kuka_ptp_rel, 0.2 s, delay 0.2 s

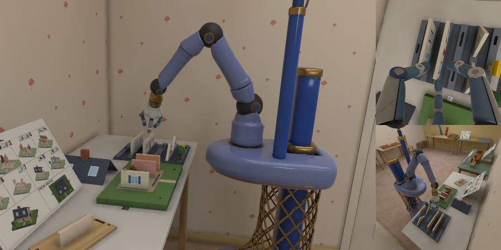R joints 152 -29 145 118 -27 23 -139, 527 -120 144, 26 -45 -85, -89 23 -39, 42, tips 0 -29 147, 25 14 147, -25 15 146. Torso joints 561. Base. Camera 157 1310 522, 12 -96 -24, -99 -14 5

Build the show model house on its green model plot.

PTP_REL {A1 1.77, A2 -4.45, A3 -0.78, A4 -5.22, A5 4.88, A6 4.64, A7 -11.61}
SET_torso({t1 -0.9})
